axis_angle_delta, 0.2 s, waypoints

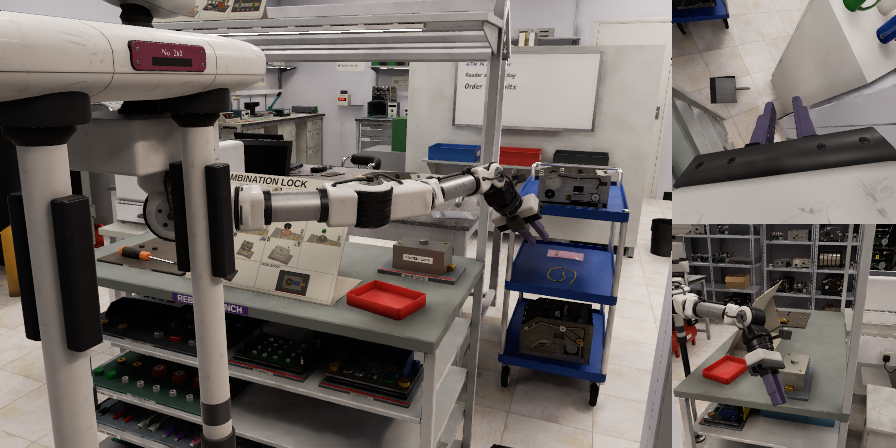R 873 -587 132, 48 -53 -70, -25 -85 47, 24. Base. Camera -574 -677 514, 89 39 -25, 41 -91 1

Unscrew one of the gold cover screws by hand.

position: -0.8 1.8 0.0; rotation: 0.63 -0.27 -0.73 6.9
base: -0.1 0.1 0.0
